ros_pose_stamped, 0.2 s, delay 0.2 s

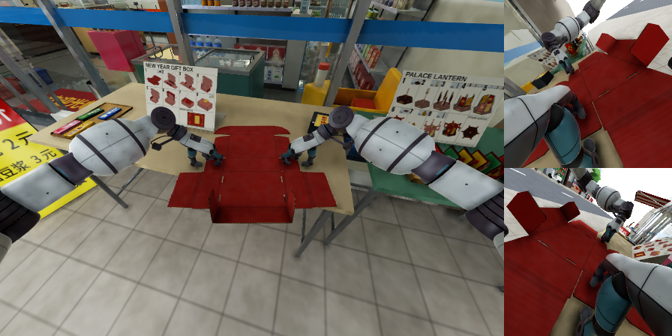R 738 -192 802, 0 8 -100, 0 100 8, 30, tips 24 24 134, 25 93 135, 8 54 92. L 735 192 800, 0 -8 -100, -1 100 -8, 29, tips 24 -24 132, 24 -93 135, 9 -54 93. Base. Head 0 48. Camera 227 0 1345, 67 0 -74, 0 -100 0
right_pose: {position: {x: 0.7382, y: -0.1925, z: 0.8019}, orientation: {x: -0.002, y: 0.999, z: 0.042, w: 0.002}}
right_gripper: {position: 0.0296}
right_thumb: {thumb_x: 0.0238, thumb_y: 0.0237, thumb_z: 0.1335}
right_index: {index_x: 0.0245, index_y: 0.0929, index_z: 0.1353}
right_middle: {middle_x: 0.0083, middle_y: 0.0544, middle_z: 0.0924}
left_pose: {position: {x: 0.7349, y: 0.1924, z: 0.8002}, orientation: {x: 0.004, y: -0.999, z: 0.040, w: 0.002}}
left_gripper: {position: 0.0293}
left_thumb: {thumb_x: 0.0237, thumb_y: -0.0239, thumb_z: 0.1325}
left_index: {index_x: 0.0244, index_y: -0.0928, index_z: 0.1346}
left_middle: {middle_x: 0.0088, middle_y: -0.0545, middle_z: 0.0930}
base: {forward: 0.0000, left: 0.0000, turn_left: 0.000}
head: {pan: 0.000, tilt: 0.837}

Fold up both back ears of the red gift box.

right_pose: {position: {x: 0.7405, y: -0.1924, z: 0.7966}, orientation: {x: -0.001, y: 0.999, z: 0.043, w: 0.002}}
right_gripper: {position: 0.0293}
right_thumb: {thumb_x: 0.0248, thumb_y: 0.0237, thumb_z: 0.1335}
right_index: {index_x: 0.0246, index_y: 0.0930, index_z: 0.1352}
right_middle: {middle_x: 0.0083, middle_y: 0.0544, middle_z: 0.0925}
left_pose: {position: {x: 0.7348, y: 0.1925, z: 0.7953}, orientation: {x: 0.004, y: -0.999, z: 0.042, w: 0.003}}
left_gripper: {position: 0.0289}
left_thumb: {thumb_x: 0.0247, thumb_y: -0.0239, thumb_z: 0.1345}
left_index: {index_x: 0.0242, index_y: -0.0922, index_z: 0.1352}
left_middle: {middle_x: 0.0088, middle_y: -0.0546, middle_z: 0.0925}
base: {forward: -0.0001, left: 0.0001, turn_left: 0.000}
